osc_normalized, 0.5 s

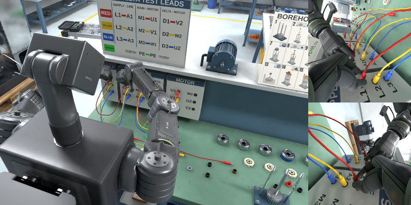R 679 156 211, 60 -1 -80, 1 100 0, 2, tips 13 29 105, 14 50 106, 5 38 55, -8 35 49, -18 34 44. L 678 257 210, 62 2 -78, -4 100 0, 2, tips 13 -29 105, 13 -49 106, 6 -38 55, -9 -36 49, -18 -35 44. Base. Camera -260 -311 889, 75 25 -61, 33 -94 2

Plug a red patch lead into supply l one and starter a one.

[0.012, -0.001, -0.004, 0.000, 0.000, 0.000, 1.00, 0.001, 0.055, -0.029, 0.013, -0.053, -0.023, 0.000, 0.000, -0.009, 0.001, 0.001, -0.006, -0.002, 0.003, -0.006, 0.013, 0.005, -0.005, 0.011, 0.004, -0.001, 1.00, 0.001, -0.051, -0.027, 0.011, 0.054, -0.028, 0.000, 0.001, -0.012, 0.005, -0.001, -0.008, -0.004, -0.009, -0.014, 0.000, 0.000, 0.000]
